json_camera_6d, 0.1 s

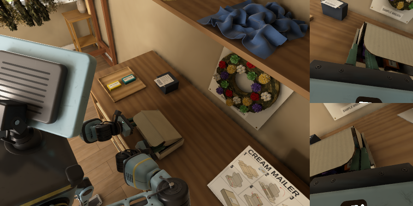R 35 217 910, 80 -17 57, 48 76 -44, 2. L -85 93 998, 76 -22 61, 61 58 -54, 20. Base. Camera 946, 3 -62 -78
{"right": {"position": [0.035, 0.217, 0.910], "rotation": [0.361, -0.622, -0.695, 0.476, 0.763, -0.437], "gripper": 0.002}, "left": {"position": [-0.085, 0.093, 0.998], "rotation": [0.236, -0.784, -0.575, 0.609, 0.580, -0.541], "gripper": 0.020}, "base": [0.000, 0.000, 0.000]}

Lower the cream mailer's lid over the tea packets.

{"right": {"position": [0.035, 0.217, 0.910], "rotation": [0.356, -0.622, -0.697, 0.476, 0.763, -0.438], "gripper": 0.000}, "left": {"position": [-0.085, 0.093, 0.997], "rotation": [0.236, -0.783, -0.576, 0.605, 0.582, -0.543], "gripper": 0.020}, "base": [0.000, 0.000, 0.000]}
